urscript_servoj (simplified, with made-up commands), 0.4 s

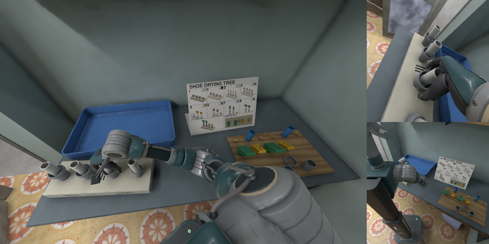R joints 31 17 -44 113 30 -83 14, 478 66 934, -1 3 -100, 75 66 1, 74, tips 15 2 124, 24 91 125, 6 91 125, -10 42 64, -22 40 58. Torso joints 756. Base. Head -37 48. Camera 116 -50 1475, 53 -40 -75, -60 -80 0
servoj([0.5405, 0.2932, -0.7638, 1.9666, 0.5240, -1.4487, 0.2433])
rq_move(59)
set_thumb([0.015, 0.002, 0.124])
set_index([0.024, 0.091, 0.125])
set_middle([0.006, 0.091, 0.125])
set_ring([-0.010, 0.042, 0.064])
set_little([-0.022, 0.040, 0.058])
set_torso([0.756])
set_base([0.000, 0.000, 0.0000])
set_head([-0.6441, 0.8399])

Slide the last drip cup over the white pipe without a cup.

servoj([0.6737, 0.2819, -0.6798, 2.0538, 0.6446, -1.6498, 0.2834])
rq_move(58)
set_ring([-0.010, 0.041, 0.065])
set_little([-0.021, 0.039, 0.059])
